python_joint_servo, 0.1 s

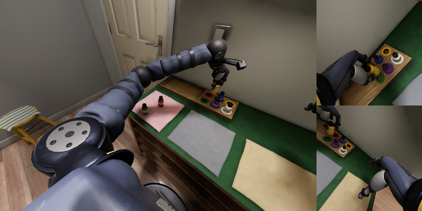R joints 107 45 -78 112 -102 90 -120, 520 -150 256, 0 0 -100, 100 10 0, 96, tips 15 -12 123, 21 106 124, 4 106 125, -13 107 122, -28 104 102. L joints 83 31 -65 81 61 -79 31, 672 142 153, -1 1 -100, -97 25 1, 25, tips 15 -27 124, 23 -67 125, 5 -66 125, -10 -42 56, -22 -42 51. Torso joints 574. Base. Camera 110 54 487, 52 47 -72, 67 -74 0
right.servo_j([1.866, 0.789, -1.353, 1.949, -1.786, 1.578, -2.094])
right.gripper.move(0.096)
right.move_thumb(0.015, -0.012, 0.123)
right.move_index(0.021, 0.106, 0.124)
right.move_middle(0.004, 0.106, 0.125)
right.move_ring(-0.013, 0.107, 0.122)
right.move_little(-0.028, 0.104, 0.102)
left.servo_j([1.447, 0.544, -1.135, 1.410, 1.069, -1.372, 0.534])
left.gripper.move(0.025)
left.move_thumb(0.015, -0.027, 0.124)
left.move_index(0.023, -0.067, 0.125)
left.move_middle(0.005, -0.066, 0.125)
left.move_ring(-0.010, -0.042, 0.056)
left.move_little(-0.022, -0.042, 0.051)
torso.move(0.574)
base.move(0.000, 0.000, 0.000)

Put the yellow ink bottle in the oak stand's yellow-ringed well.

right.servo_j([1.864, 0.790, -1.353, 1.950, -1.786, 1.576, -2.094])
left.servo_j([1.487, 0.382, -1.172, 1.219, 1.009, -1.348, 0.580])
left.gripper.move(0.010)
left.move_thumb(0.018, -0.053, 0.114)
left.move_index(0.022, -0.053, 0.121)
left.move_middle(0.006, -0.052, 0.119)
left.move_ring(-0.011, -0.042, 0.057)
